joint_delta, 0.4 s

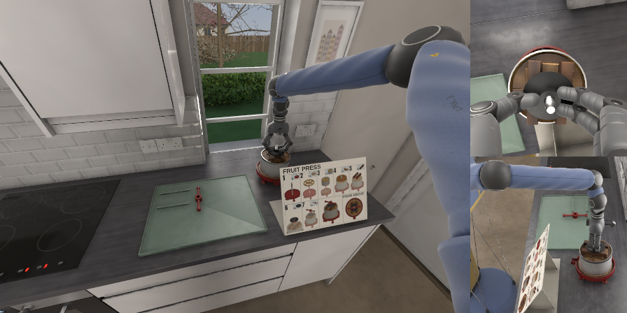R joints 113 22 -130 74 -69 27 -129, 940 -247 1100, -1 -5 -100, -3 -100 5, 26, tips 0 -25 158, 15 23 161, -15 23 161. Torso joints 793. Base. Camera 147 -7 1625, 81 -1 -58, -1 -100 0

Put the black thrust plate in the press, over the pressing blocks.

R500500500500500500500516t500490502i500510500m500510500 B500500500
